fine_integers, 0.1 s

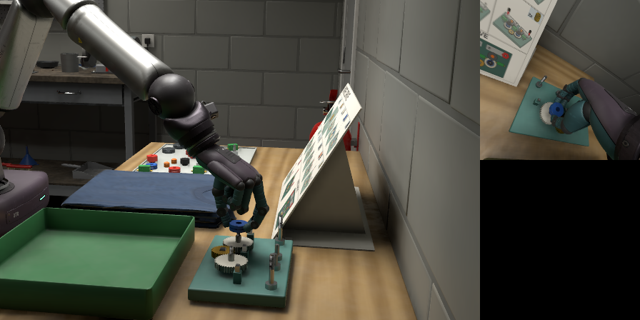R 631 -173 79, 1 2 -100, 97 -22 0, 24, tips 16 27 124, 23 66 125, 6 66 125, -10 43 56, -22 42 51. Base. Camera 735 -1097 412, -11 97 -24, 99 12 2
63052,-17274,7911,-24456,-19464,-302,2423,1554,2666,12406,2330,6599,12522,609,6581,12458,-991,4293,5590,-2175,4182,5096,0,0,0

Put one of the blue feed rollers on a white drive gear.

63011,-17221,7139,-24450,-19471,-309,945,1715,4005,12071,2203,5784,12296,608,6091,12279,-1030,4253,5589,-2136,4182,5090,-5,-8,0
